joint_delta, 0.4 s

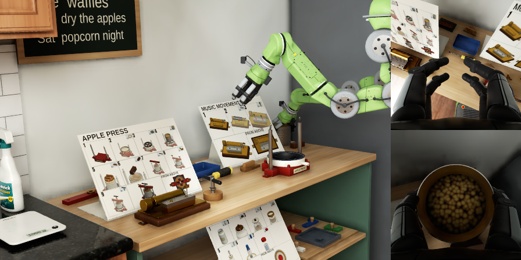R joints 18 21 39 28 5 -57 120, 724 -439 70, 56 -32 -76, -48 -88 1, 117, tips 19 -67 148, 18 66 148, -18 63 147, -18 -64 147. L joints 12 -17 83 74 48 -127 130, 573 284 335, 61 7 -79, 9 -100 -2, 27, tips 18 22 146, 18 -21 146, -18 -21 146, -18 21 147. Torso joints 815. Base. Camera -309 2028 592, 52 -83 -19, -85 -52 -4

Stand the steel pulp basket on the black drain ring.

R498451558531520454508482t500540503i500442499m500434490r500567490 L502496502503503498500499t500500500i500500500m500500500r500500500 B500500500
